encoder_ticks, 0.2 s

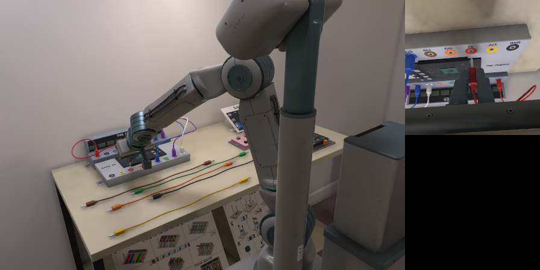R joints -26 11 3 114 -55 25 73, 583 199 83, 70 0 -72, 0 100 0, 11. Torso joints 295. Base. Camera -393 517 570, 78 -49 -39, -55 -84 -5
1756,2171,2084,3344,1422,2328,2881,11,295,0,0,2048

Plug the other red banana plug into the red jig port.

1756,2172,2083,3343,1421,2331,2882,0,295,0,0,2048
